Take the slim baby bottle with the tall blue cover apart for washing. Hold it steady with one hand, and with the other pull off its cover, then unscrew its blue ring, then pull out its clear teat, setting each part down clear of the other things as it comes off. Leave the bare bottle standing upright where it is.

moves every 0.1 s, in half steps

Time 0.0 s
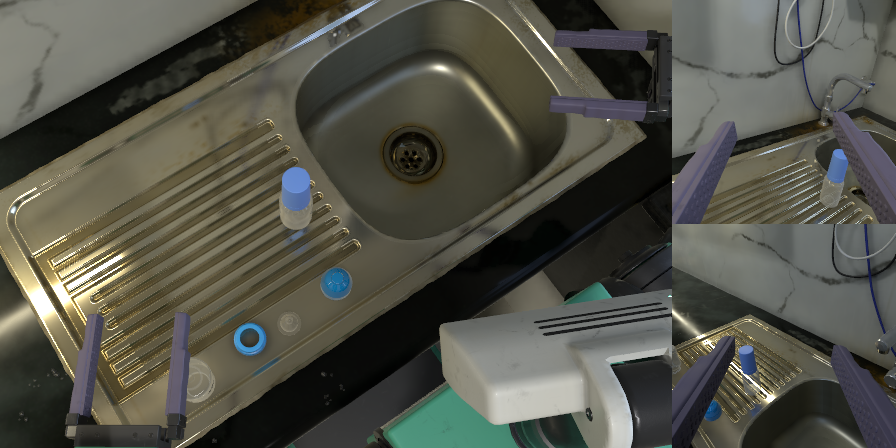C572 R571685353404522517521513597080e629736309 L460690286504507600598481497080e498743208

R501500498 L501500498
R488512496500498500500 L500506514
R467532491503494500500 L497518542497500500500
R446550489504490498500 L499532568494500501500
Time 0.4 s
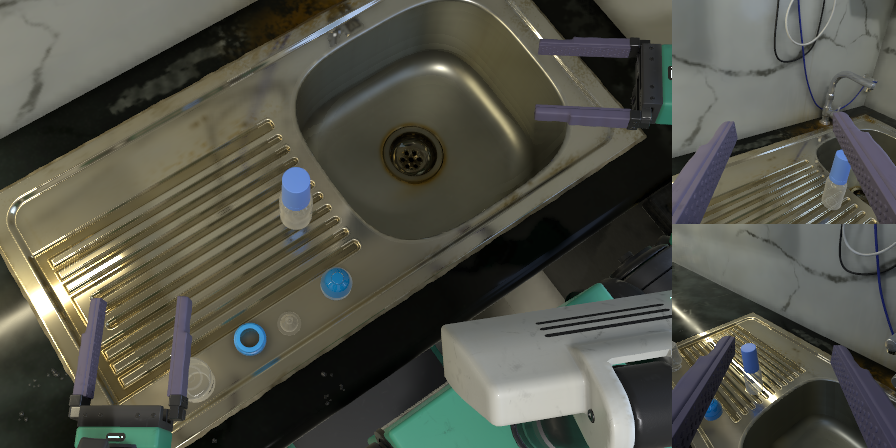C572 R568689353404522516519512598080e627738307 L460692290504508600598481497080e497743208

R435564488504486498500 L502544584493500500500
R429572487504486498500 L509550592489498502500
R428574484504486498500 L518552589483498503500
R431572483505484496500 L531552581478498504500
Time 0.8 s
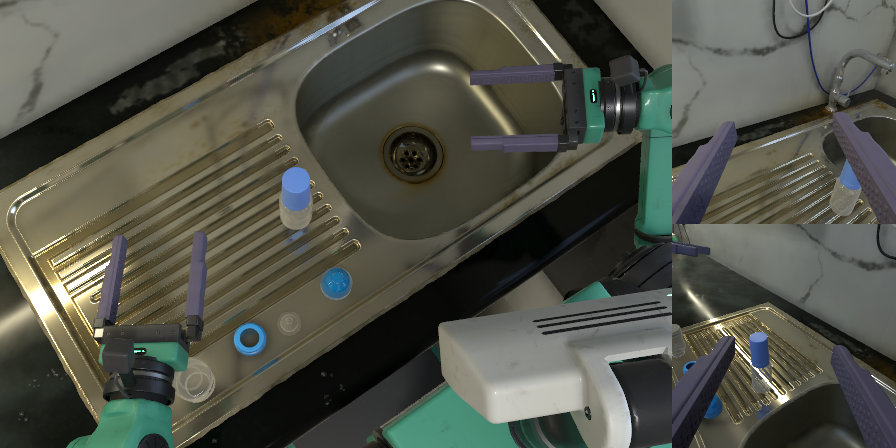C572 R550706350403523505507508599080e620744299 L463705313504519598598482500080e492743211

R431572483505484496500 L543552571472498505500e444484517
R430574485504486498500 L554548560467498506500e436480526
R430574485504486498500 L557544545465498505500
R430574485505486496500 L560540530463500504500
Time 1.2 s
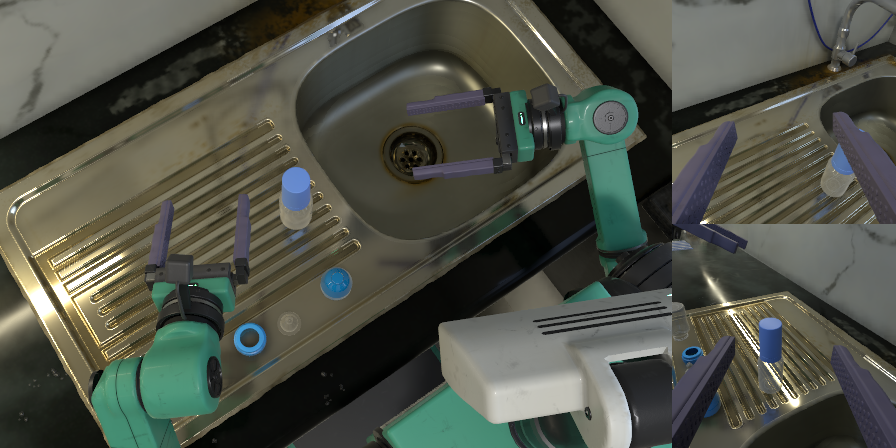C572 R534723347403525494495505600080e615746294 L475715325501543590599487505080e479738216

R430574485505486496500 L561536518462500505500
R430574485506486499500e467510499 L561532511462498505500
R432574486506486499500e464510502 L560530508462498505500
R440566488505488496500e470506508 L560528508462498505500
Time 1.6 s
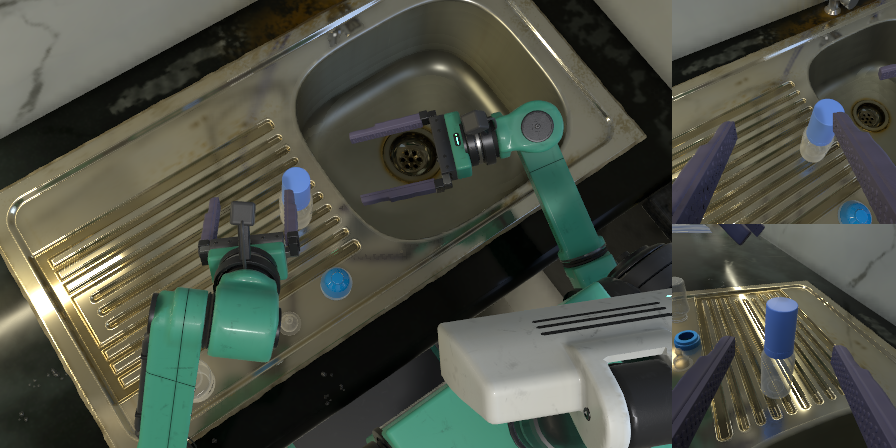C572 R518739344405526485484501599080e608749294 L488723329498566575599493509080e466732233

R452552488502490497500 L563526508464500506500e485470609
R471534492501494498500 L561524506467500506500e488462597
R490512498 L553522505471500504500e496462583
L536514501479500502500e503474556
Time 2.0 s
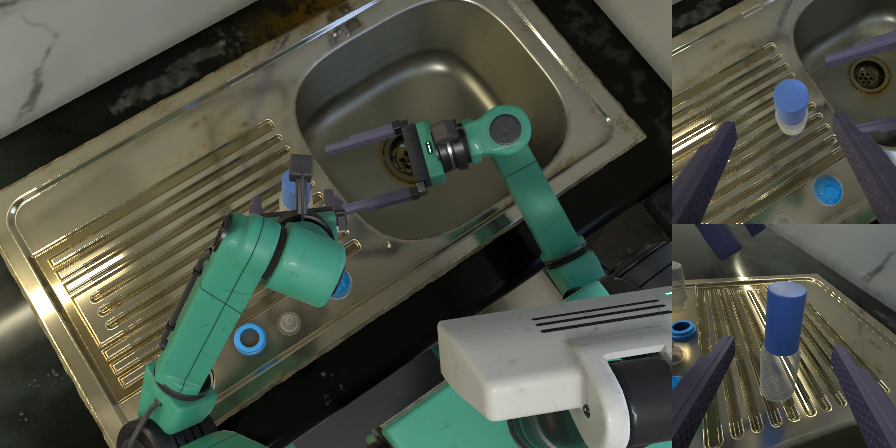C572 R513745343406527481481500598080e605749295 L500728331494582557599500511080e464724254

L516504499e503490524
Le500498503
hold
hold
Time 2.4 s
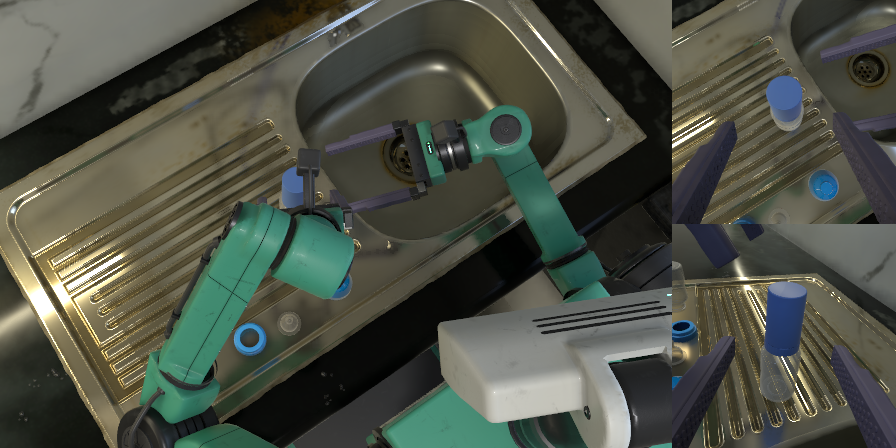C572 R513745343406527481481500598080e605749295 L500729330494583555599500511080e464723257

R501500498 L501500498500500500500
hold
R502498497
R502498497 L502498497
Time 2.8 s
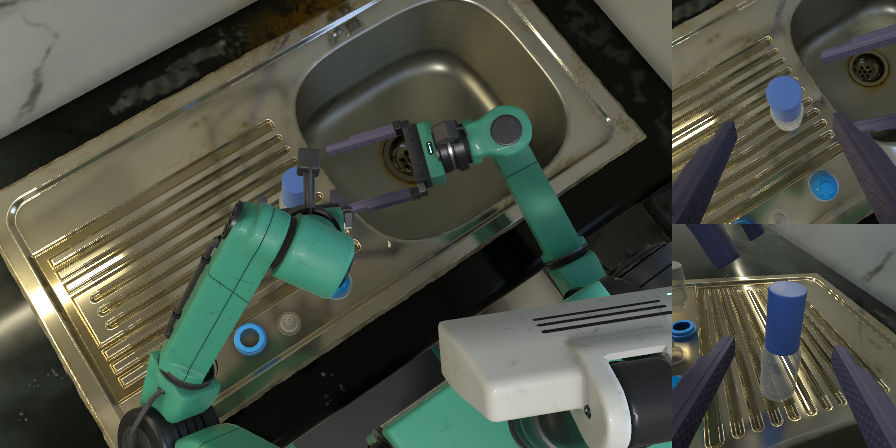C572 R513745343406527481481500598080e605749295 L501729331494583555599500511080e464723257

hold
L501498498
hold
R497502498
R485516494
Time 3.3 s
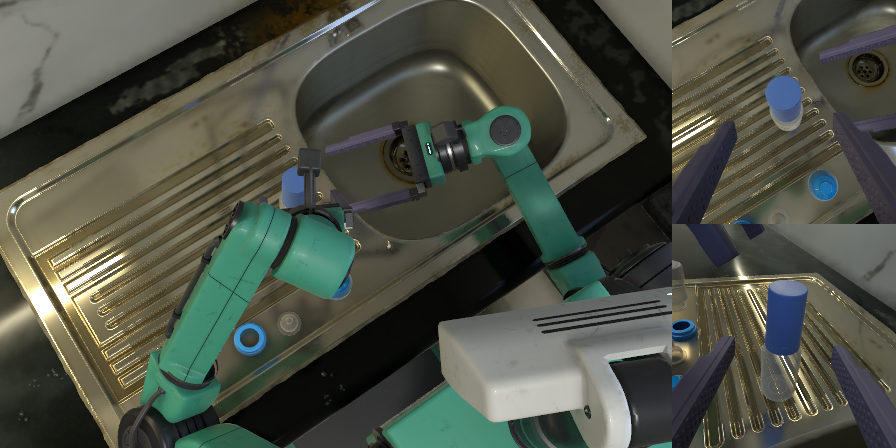C572 R512746343406527481481500598080e605749295 L501729331494583555599500511080e464723257

R471532492
R460546491
R452550488
R452546488
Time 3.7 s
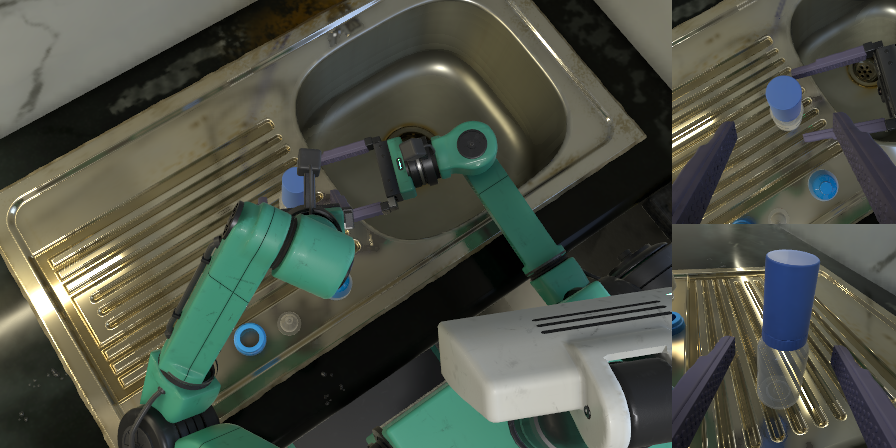C572 R503756341406527481480500598080e600750293 L501729331494583555599500511080e464723257

R456538489
R462530491
R471522492
R485512494
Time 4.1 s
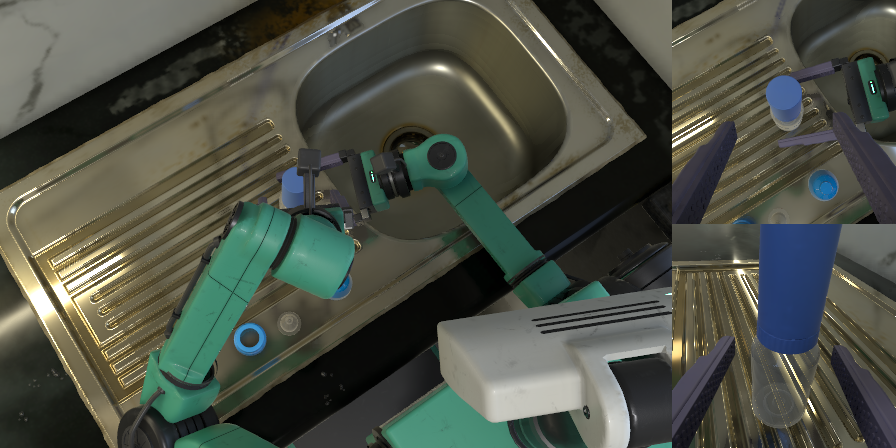C572 R495763339406527481480500598080e595750293 L501729331494583555599500511080e464723257

hold
hold
hold
hold
R501500498501500498460
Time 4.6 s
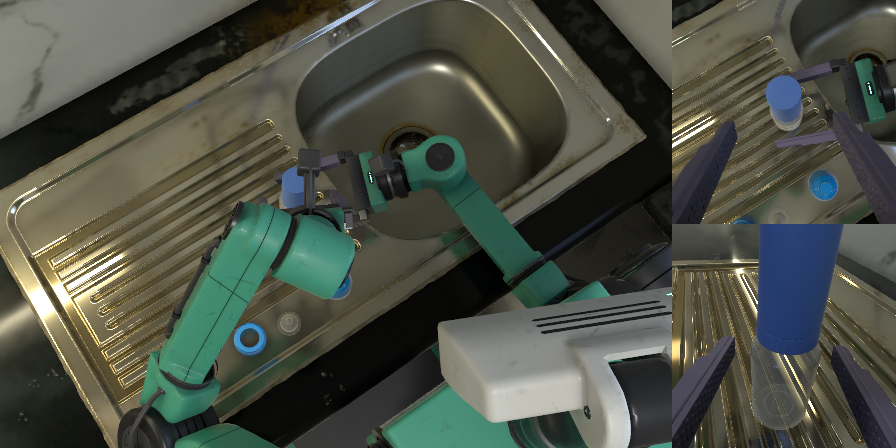C572 R495763339406528481481500598080e595750293 L501729330494583555599500511080e464723257

R501500498500500500460
R501498498500500500460e492500497
R501498498500500500460
R501498498502500501490
